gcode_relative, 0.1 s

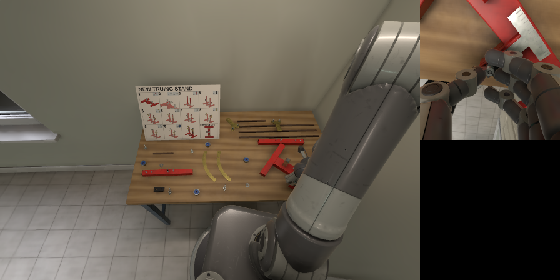R 384 -153 67, 0 0 -100, 31 -95 0, 12, tips 0 -18 176, 30 2 172, 0 17 179, -30 2 172. Base. Camera 8 172 860, 54 12 -83, 22 -98 0

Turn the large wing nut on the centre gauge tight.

G91 G1 X0.0 Y0.0 Z0.0 A0.0 B0.0 C-0.6 S0.0
